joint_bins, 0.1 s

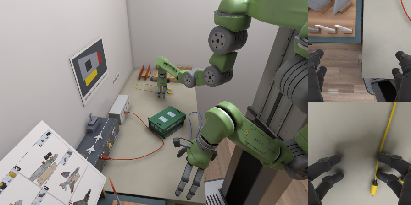R joints 67 5 45 44 38 -114 78, 264 -636 11, 0 -1 -100, -30 -95 1, 62, tips 18 -39 140, 18 39 140, -18 39 140, -18 -39 140. L joints -10 -52 58 123 54 -140 136, 346 152 188, 34 -6 -94, -29 -96 -5, 126, tips 18 74 147, 18 -74 147, -18 -74 147, -18 74 147. Torso joints 739. Base. Camera 489 499 732, -12 -82 -57, -99 16 -3

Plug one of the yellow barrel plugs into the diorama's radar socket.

128 129 127 128 128 128 128 126 128 128 128 128 128 128 128 128 128 128 128 128 128 128 128 128 128 128 128 255 128 128 128 128 128 128 128 128 128 128 128 128 128 128 128 128
